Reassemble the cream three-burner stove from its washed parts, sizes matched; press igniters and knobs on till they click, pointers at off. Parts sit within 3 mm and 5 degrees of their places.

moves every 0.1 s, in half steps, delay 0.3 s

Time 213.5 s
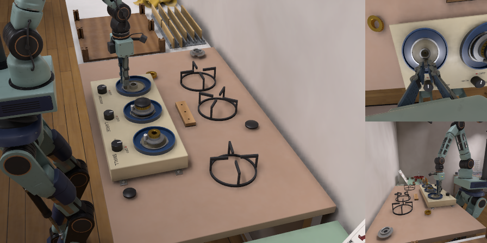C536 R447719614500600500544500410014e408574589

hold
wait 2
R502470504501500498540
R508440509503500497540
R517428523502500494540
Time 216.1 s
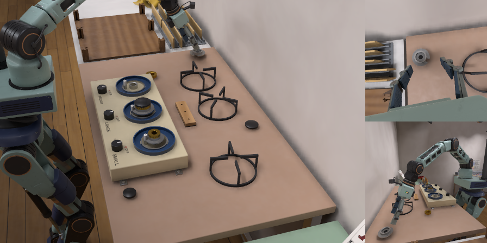C536 R514724707541589520544500410088e429622633

hold
hold
hold
hold
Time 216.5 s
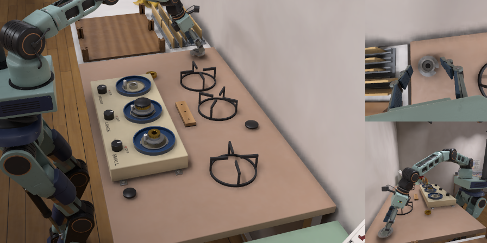C536 R519731714544587521544500410088e432640638

hold
R500516497
R501532496
R501538496
R500528500
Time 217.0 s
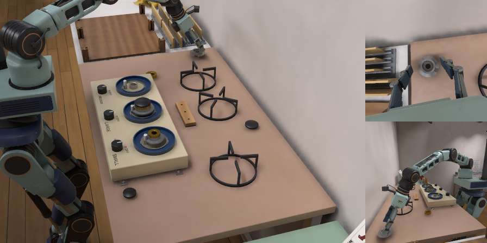C536 R519731714544587522544500410088e432639637

R499514502
hold
hold
R501500498498500499460
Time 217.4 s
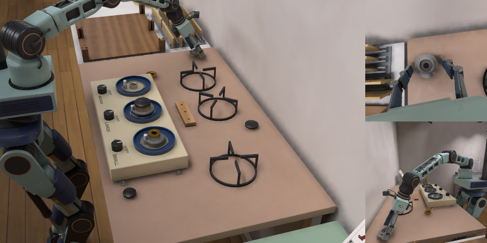C536 R519737713544587522544500410088e433643638

R500500500500500497460
R500502500500500500460
R500500500500500500460
R501500498500500500490
